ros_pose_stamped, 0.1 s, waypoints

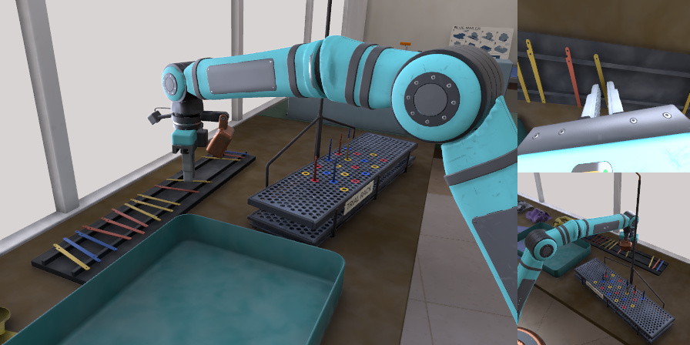R 951 78 39, 1 1 -100, 66 -75 0, 14. Base. Camera 189 600 438, 65 -65 -39, -70 -72 2
pose: {position: {x: 0.9515, y: 0.0785, z: 0.0387}, orientation: {x: -0.935, y: -0.354, z: -0.004, w: 0.002}}
gripper: {position: 0.0136}
base: {forward: 0.0000, left: 0.0000, turn_left: 0.000}

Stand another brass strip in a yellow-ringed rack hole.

pose: {position: {x: 0.9233, y: 0.0543, z: 0.0562}, orientation: {x: -0.920, y: -0.346, z: -0.169, w: 0.065}}
base: {forward: -0.0001, left: 0.0000, turn_left: 0.000}
